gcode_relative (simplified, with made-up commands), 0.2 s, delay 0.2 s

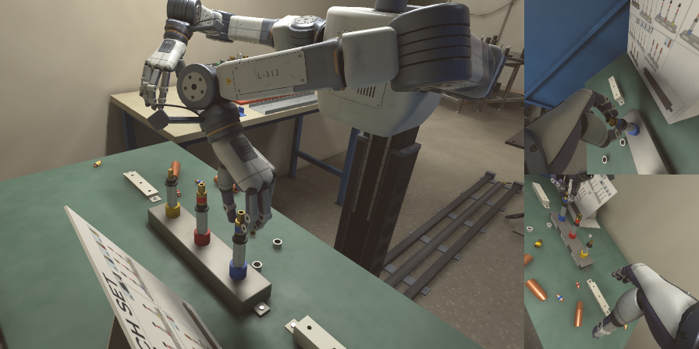R 465 -302 231, 0 0 -100, 86 50 0, 96, tips 15 -12 123, 21 106 124, 4 106 125, -13 107 122, -28 104 102. L 575 124 154, 0 0 -100, 11 -99 0, 20, tips 15 -29 125, 24 -64 125, 6 -64 125, -10 -40 66, -21 -40 60. Base. Camera 879 488 502, -60 -64 -48, -75 66 7

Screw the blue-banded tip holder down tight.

T2 G91 G1 X0.0 Y0.0 Z0.0 A0.0 B0.0 C-3.0 S0.0
T2 M100 (thumb) 0.0 1.9 0.3
T2 M100 (index) 0.1 5.6 -0.5
T2 M100 (middle) 0.0 1.7 -0.8
